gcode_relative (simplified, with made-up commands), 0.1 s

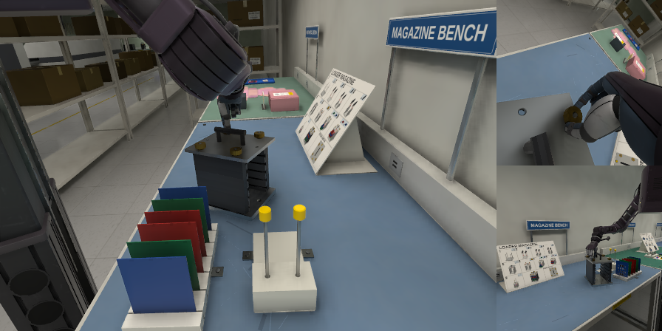R 380 2 181, 0 0 -100, 31 95 0, 11, tips 12 22 104, 14 56 105, 6 36 55, -8 33 49, -18 33 44. Base. Camera 78 -677 415, 43 80 -43, 87 -49 -6

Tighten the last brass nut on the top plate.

G91 G1 X-0.7 Y-0.2 Z-0.1 A0.1 B0.0 C-3.1 S0.0
M100 (middle) 0.0 1.0 -1.6
M100 (ring) 0.1 0.9 -0.6
M100 (little) -0.2 1.0 -0.6
